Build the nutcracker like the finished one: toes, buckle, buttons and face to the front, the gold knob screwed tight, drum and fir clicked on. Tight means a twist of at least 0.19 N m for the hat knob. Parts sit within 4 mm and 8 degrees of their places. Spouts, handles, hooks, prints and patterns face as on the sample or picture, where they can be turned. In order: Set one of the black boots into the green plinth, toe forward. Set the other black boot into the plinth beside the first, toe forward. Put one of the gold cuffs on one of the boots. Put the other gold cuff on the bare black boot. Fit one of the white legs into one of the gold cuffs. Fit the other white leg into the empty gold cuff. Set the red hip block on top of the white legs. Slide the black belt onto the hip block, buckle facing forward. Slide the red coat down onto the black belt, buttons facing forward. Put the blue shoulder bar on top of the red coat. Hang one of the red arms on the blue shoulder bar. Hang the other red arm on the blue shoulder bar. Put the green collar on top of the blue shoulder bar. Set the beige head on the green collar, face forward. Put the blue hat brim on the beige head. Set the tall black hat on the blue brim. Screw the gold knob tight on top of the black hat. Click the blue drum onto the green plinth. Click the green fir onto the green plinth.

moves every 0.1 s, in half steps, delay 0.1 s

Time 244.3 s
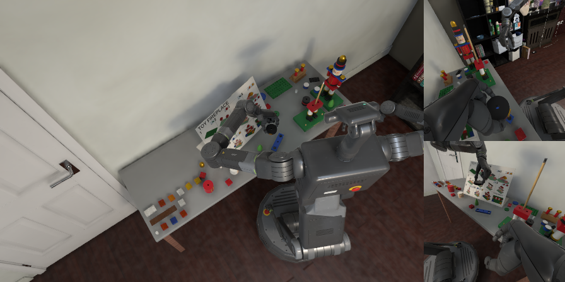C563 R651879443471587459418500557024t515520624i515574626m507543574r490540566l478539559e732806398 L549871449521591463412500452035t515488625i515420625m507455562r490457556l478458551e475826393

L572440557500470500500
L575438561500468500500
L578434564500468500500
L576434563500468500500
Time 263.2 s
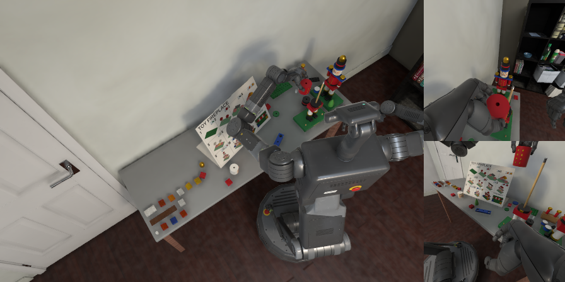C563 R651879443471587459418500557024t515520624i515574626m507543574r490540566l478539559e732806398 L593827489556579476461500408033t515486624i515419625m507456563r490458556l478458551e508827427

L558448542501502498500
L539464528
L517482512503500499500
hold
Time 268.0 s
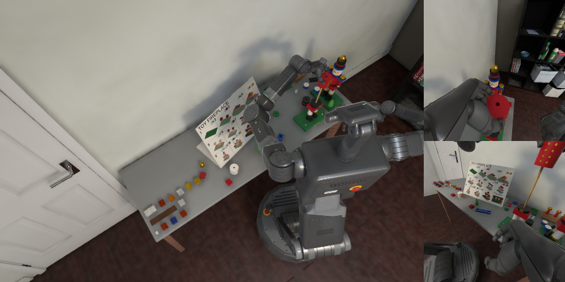C563 R651879443471587459418500557024t515520624i515574626m507543574r490540566l478539559e732806398 L615826493554579472459495409033t515486624i515419625m507456563r490458556l478458551e526820437

L493550496
L497574497
L499590497
L499594497
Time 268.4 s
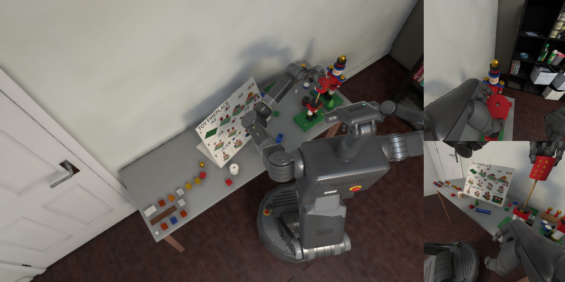C563 R651879443471587459418500557024t515520624i515574626m507543574r490540566l478539559e732806398 L615837492557578473459498409033t515486624i515419625m507456563r490458556l478458551e523828433

L499592497
L497592497
L497594497
L499588497
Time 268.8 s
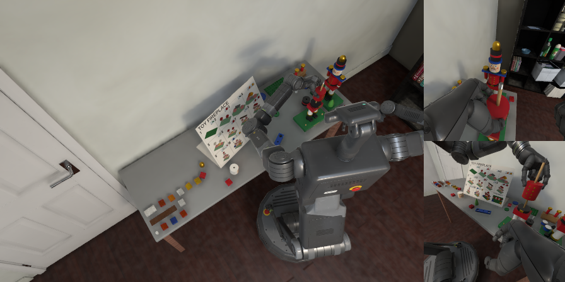C563 R651879443471587459418500557024t515520624i515574626m507543574r490540566l478539559e732806398 L615856492557578473459498409033t515486624i515419625m507456563r490458556l478458551e524837428

L498560499
L498532499t500484498i502517498m500499500r500499499e500506494
Lt500495500i501506500m500499500r500499500
Lt500501500i500499500m500501500r500501500
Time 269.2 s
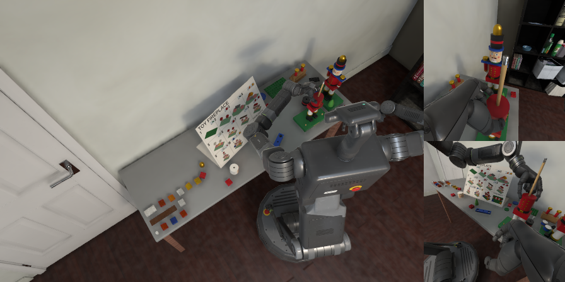C563 R651879443471587459418500557024t515520624i515574626m507543574r490540566l478539559e732806398 L615867492557578473459499409034t515486624i515419626m507455563r490457556l478458551e525842425

Lm500501500r500501500
Lt501501500i500498500
Lt501502500i500498500
Lt501507500i500494500m500500502r500500502l500501501
Lt500509500i500493500m500500506r500501504l500500503
Lt500506500i500495500m500501507l500501504
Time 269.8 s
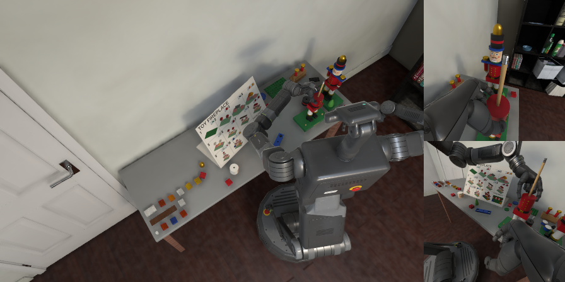C563 R651879443471587459418500557024t515520624i515574626m507543574r490540566l478539559e732806398 L615867492557578473459499409042t515491625i515414626m507456564r490458557l478459552e525841425

Lm500501507r500501506l501503504
Lm500500505l501502504
L499498497m500499504r500500504l501501504
hold
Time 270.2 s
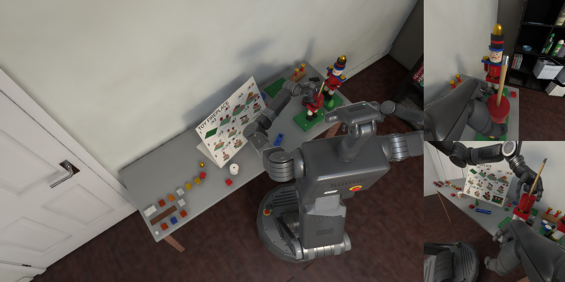C563 R651879443471587459418500557024t515520624i515574626m507543574r490540566l478539559e732806398 L615867492557578473459498409047t515496625i515410626m507457572r491460563l479461557e525841425

Lr499500502
Ll500500501
hold
Rt500499501i500502500 Lr500500501
Rt500492502i500510501
Rt500481502i500521501
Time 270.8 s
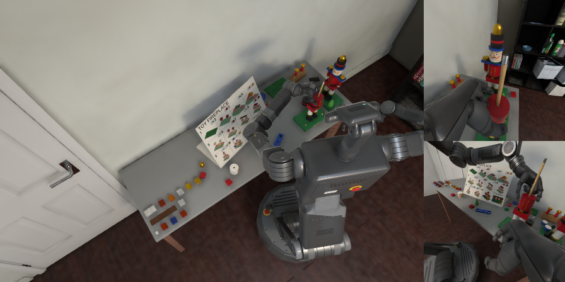C563 R651879443471587459418500557025t515519624i515575626m507543574r490540566l478539559e732806398 L615867492557578473459498409048t515496625i515410626m507456574r490460566l479461559e525841425

Rt500473499i500525499
Rt500476497i500522497
Rt500485497
hold
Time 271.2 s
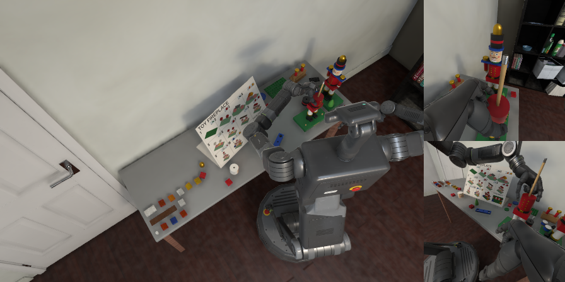C563 R651879443471587459418500557066t515492624i515603625m507543574r490540566l478539559e732806398 L615867492557578473459498409048t515496625i515410626m507456574r490460566l479461559e525841425

hold
hold
R465510505503498499500t500505502i500490502 L474474502
R429522510503498497500t500510501i500484501 L448452504502502501500
R398530515505496497500t500511501i500484498 L418442494503508499500
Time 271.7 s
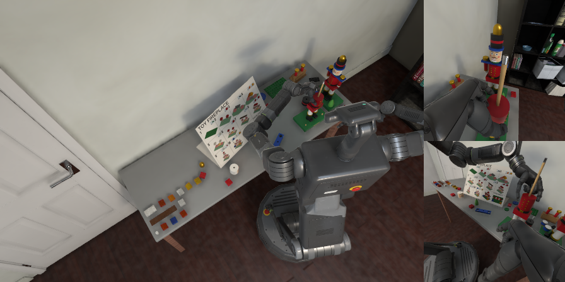C563 R650879444472587459418500557070t515489623i515604624m507543574r490540566l478539559e732807399 L614866492557578473459498409048t515496625i515411626m507456574r490460566l479461560e524841425

R391532517506496496500t500512500i500488492 L403452476501512498500
R391534517506496496500i500489484 L392464456499516497500
R392534515508498496500i501490485 L394474444498516499500
R394534515508498496500i500497492 L396482434498518499500
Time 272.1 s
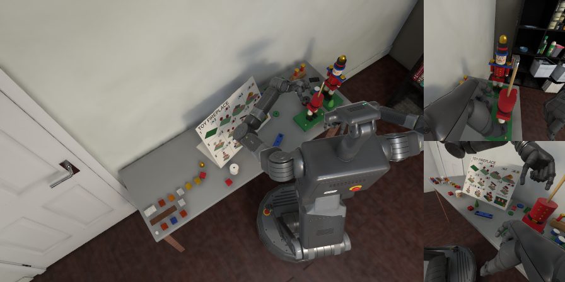C563 R632885447474588461416500554048t515502627i515585620m507543574r490540566l478539559e723824409 L599857490556578471455500411048t515496625i515410626m507456574r490460566l479461559e510838421

R394534515508496496500t500504494i501498497 L399484431500516500500
R391536517506496496500t501510486 L397482428500516500500
R391536517508496496500t501512483 L397482428500516500500
R391534517508498496500t500508491i500499499e409548546 L397480428498516499500
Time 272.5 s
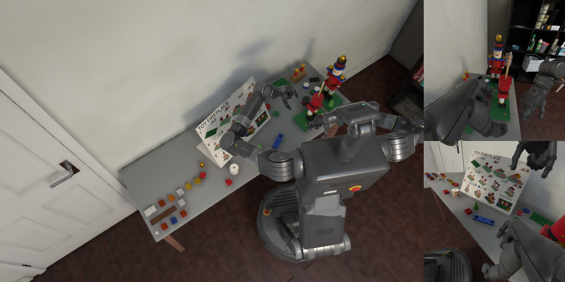C563 R609894450478591464415500552037t516509620i516578608m507543574r490540566l478539559e708838419 L576853476552578465444500417048t515496625i515410626m507456574r490460566l479461559e495838410

R394534515508498496500t499501503i500496499m500500499r500500499l501500499 L399480429498516499500
R394534515508496496500t500500499i499500500m500500501r500500501l501500500 L402478427500514500500
R396534514508496496500t499500499i500498500m499500500r500500501 L402480427500514500500
R400532515508496496500t500504496i501497499m500500498r500500498l500500498 L402480427500514500500
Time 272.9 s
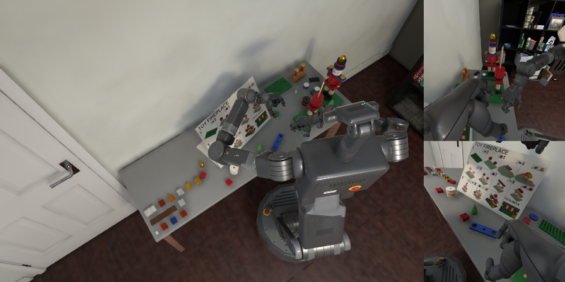C563 R587901454481593467413500550029t516515613i516575607m507543573r490540565l479539559e689847427 L556849462548578460437500423048t515496625i515410626m507456574r490460566l479461559e482834397

R406530515507498498500t500501496i500501500m499500500r500500501l500499500 L399482429498514499500e446456427
R425526511505498497500t500500499i500499500r500500499 L401484429498514499500
R442518508t500499498i499503501m500500502r500500501l500500501 L401484429500516500500
R469508504504500499500 L405486431500516500500
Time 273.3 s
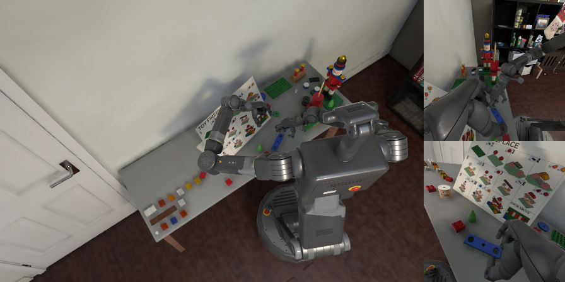C563 R569907457484594470412500548027t516518608i516575607m506543573r490540566l479539559e671852432 L536846448545578456430500428048t515496625i515410626m507456574r490460566l479461559e471826382

R489502501 L412488435500514500500
Ri500501500 L427490446500512500500
L444490458499510502500
L470494477
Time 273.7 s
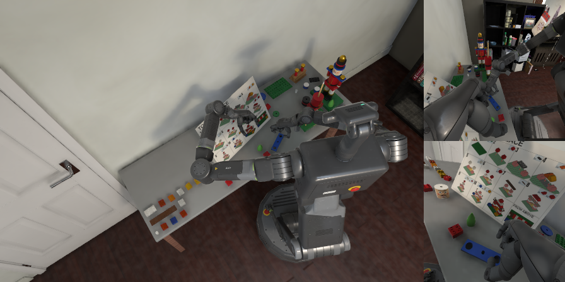C563 R565909457485595472412500548028t516517607i516576608m506543574r490540566l479539559e666853432 L519844435541578453424501435048t515496625i515410626m507456574r490460566l479461559e465816369

L488496492
hold
R502498501
hold
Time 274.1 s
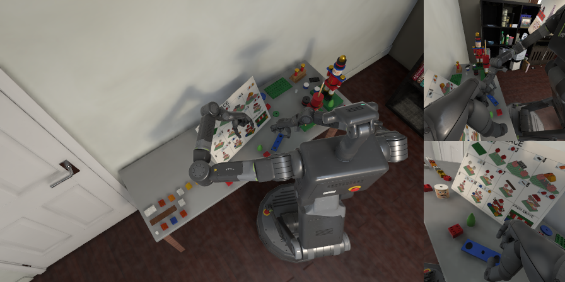C563 R565909457484595472412500548028t516517607i516577608m506543574r490540566l479539559e666853432 L514843432539578451422500437048t515496625i515410626m507456574r490460566l479461559e465814367

hold
hold
R503498499 L506500500
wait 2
R503498499
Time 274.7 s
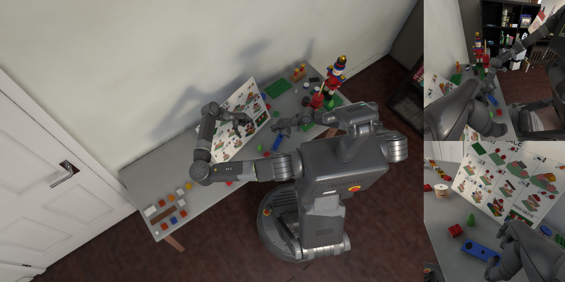C563 R565909457484595472412500548028t516517607i516577608m506543574r490540566l479539559e666853432 L515844432539578451422500437048t515496625i515410626m507456574r490460566l479461559e465814367

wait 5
R497532489
R494562481
R493572477498498499500
R493552483t501504500i500497500
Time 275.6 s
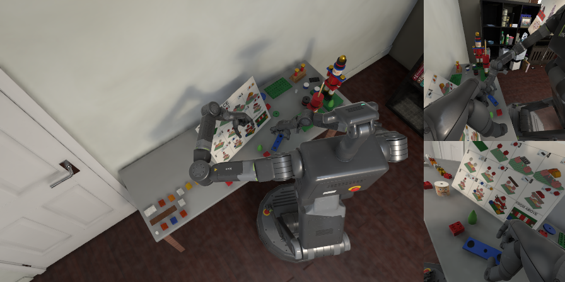C563 R564915456485595472412500548028t516517607i516577608m506543574r490540566l479539559e665855430 L515844432539578451422500437048t515496625i515410626m507456574r490460566l479461559e465814367

R496534488t501506500i500495500
R497522491i501495500
R499512496i501495500
R501506498i500495500
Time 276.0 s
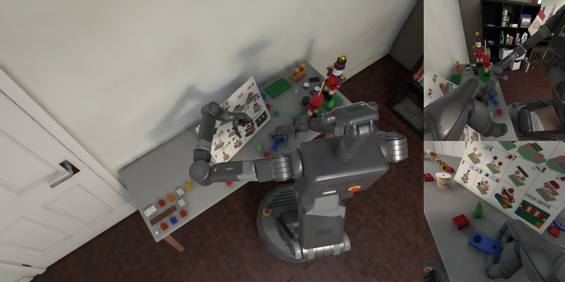C563 R563923453485594471412500547021t516522607i517572608m506543574r490540566l479539559e662857427 L515844432539578451422500437048t515496625i515410626m507456574r490460566l479461559e465814367

Ri500495500
Rt500496499i501495500
Rt500502499i500498499m500500499
Rt501506498i501496498m500500497r500500497l500500498
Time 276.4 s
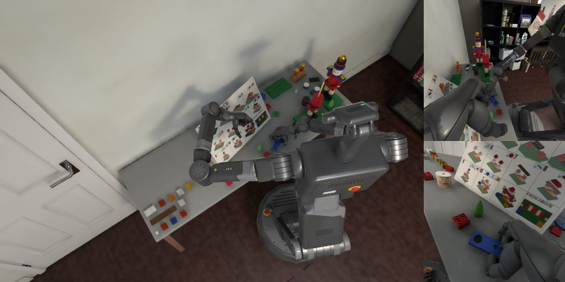C563 R563924453485594471412500547019t517522607i517568608m506543574r490540566l479539559e661858427 L515844432539578451422500437048t515496625i515410626m507456574r490460566l479461559e465814367

Rt501511497i501494496l501500497
Rm500500497r500500497
Rt500510497i501490496m500500497r500500497l501501497
R502484501m500500497r500500497
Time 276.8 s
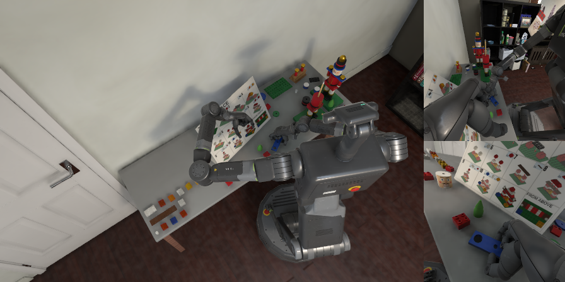C563 R563924453485594471412500547017t517524606i517568607m506543571r490540563l479539557e661858427 L515844432539578451422500437048t515496625i515410626m507456574r490460566l479461559e465814367

R504460501m500500497l500500498
R508430507502502501500i502490496m500500497r500500497l500500498
R515406513500504500500e534474524
R522392522500506500500m500500497r500501497l500501498e537468529
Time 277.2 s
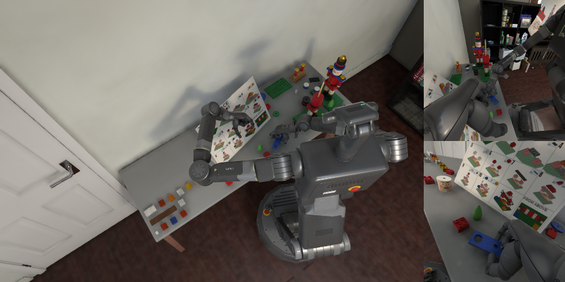C563 R563917453485595471412500548016t517524607i517568608m506543568r490540560l479540554e664856428 L515844432539578451422500437048t515496625i515410626m507456574r490460566l479461559e465814367

R530388529500508500500e538462532
R536388537500508500500m500500497l500501498
R539390542500510500500
R542394545501510498500m500501498r499501499l500501499
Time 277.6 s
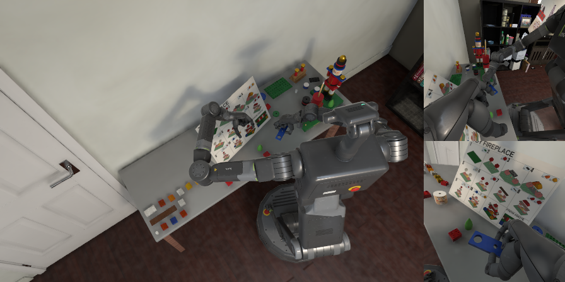C563 R568896459483595473415500552016t517525607i518568608m506543565r490541557l479541552e672849434 L515844432539578451422500437048t515496625i515410626m507456574r490460566l479461559e465814367

R544396546501512498500
R545396549500512500500
R544398551500512500500m500501500r500502499
R546400553500512500500
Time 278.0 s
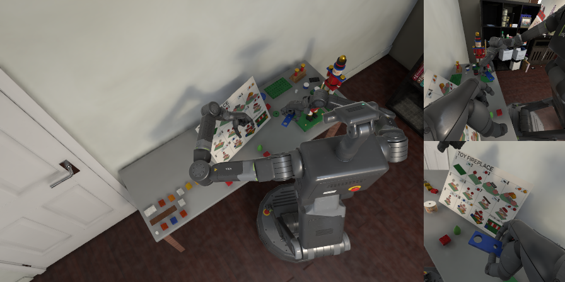C563 R576876468482595475419500559017t517525607i518568608m506544563r490542556l478542551e678841439 L515844432539578451422500437048t515496625i515410626m507456574r490460566l479461559e465814367

R545400555500512500500
R547400556500512500500
R547400554498512499500
R553400551498512499500
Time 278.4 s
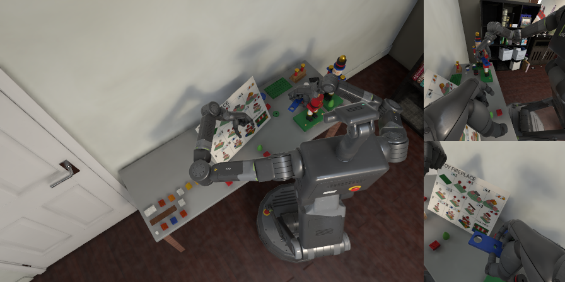C563 R585857479480595477424500565017t517525607i518568608m506545563r490543556l478542551e682832444 L515844432539578451422500437048t515496625i515410626m507456574r490460566l479461559e465814367

R558402549500512500500
R565408547500514500500
R573414547500516500500e534448505
R584432545500516500500
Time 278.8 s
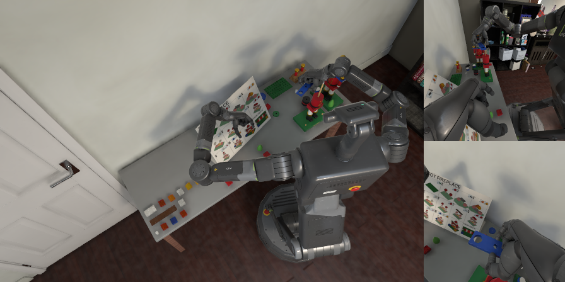C563 R595838489478595478430500572017t517525607i518568608m506545563r490543556l478542551e687822447 L515844433539578451422500437048t515496625i515410626m507456574r490460566l479461559e465814367

R594454540499518502500
R591482530497516501500
R578502520497514501500 L503498499
R551512511500510500500
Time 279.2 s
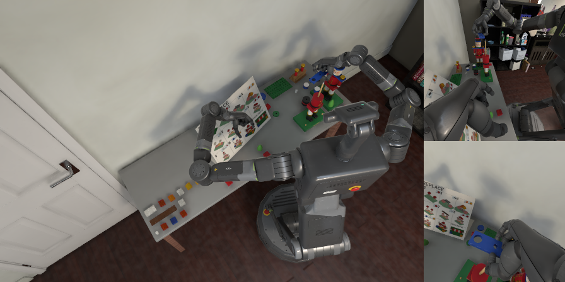C563 R612828498475595480439501579017t517525607i518568608m506545563r490543556l478542551e695816445 L515844433539578451422500437048t515496625i515410626m507456574r490460566l479461559e465814367

R527510502500506500500
hold
R501498498
hold
